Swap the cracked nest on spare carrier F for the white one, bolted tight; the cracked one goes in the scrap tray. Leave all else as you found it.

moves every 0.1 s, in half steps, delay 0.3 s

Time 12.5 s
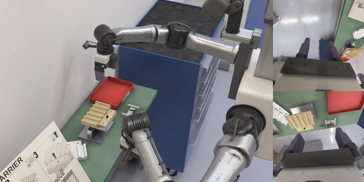C538 R472740592500600500539500592094e547708621 L504748477502599510421496561050e537719398

L507492523494514502500e473490521
L507492521494512502500e476492518
Re500504500 L507492517496510501500e480488517
L507494515496510501500e484488516
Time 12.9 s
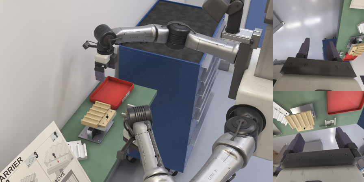C538 R472740592500600500539500592094e547708621 L506747482503600508427497568050e531718403

L506494513494508502500e485490511
L504494511495508504500e485490513
L503496510497506503500e489492512
L502496506498506501500e492494509
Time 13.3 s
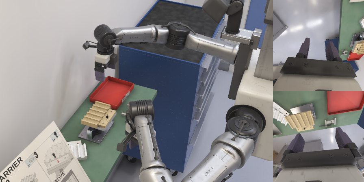C538 R472740592500600500539500592094e547708621 L508745486502600503434499575050e527716406

L503496503498504501500e495492506
L501498502498502501500
hold
hold
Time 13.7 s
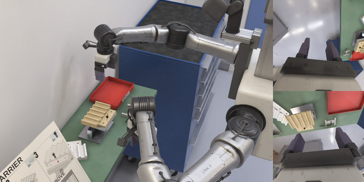C538 R472740592500600500539500592094e547708621 L508744488500600501437500578050e524714409

R503498503498502501460 L499504517501498502500
R508496506494504502460 L496510541501496502500
R514494510490506503460 L492520574501492504500
R517492515487510504460 L487528598504490505500
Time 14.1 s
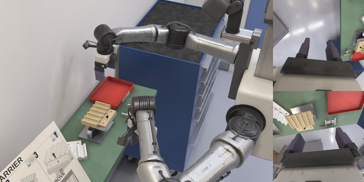C538 R472740592500600500539500592094e547708621 L508744488500600500437500578050e524714409

R525490519481514506460 L486534614504488505500
R531486524475516508460 L485534618504488505500
R536484526473518508460 L486534620504486507500e438510608
R539484530471520507500 L486534622506486506500e447508611
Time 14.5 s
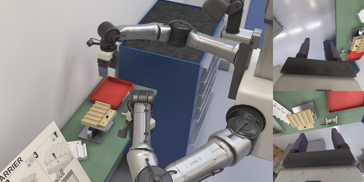C538 R475739594497600492544508589068e550709627 L506749504497600501433497574050e513714420

R540482527471520507500 L486532620506488506500
R538482528468518506500 L486532620506488506500
R538480528468518506500 L486534620506486506500
R539482530468518504500 L486534620506486506500
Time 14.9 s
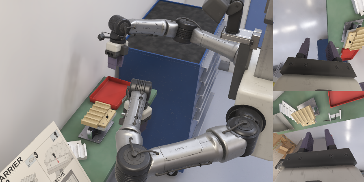C538 R482736600489596474555527579032e558713641 L503756528493600504426492567050e500716443

R539482530469518501500 L485534618506488506500
R539482530469516501500 L485536618506488506500e495514611
R536482528469516501500 L484542614506488506500
R533482525471514501500 L486550607506488506500
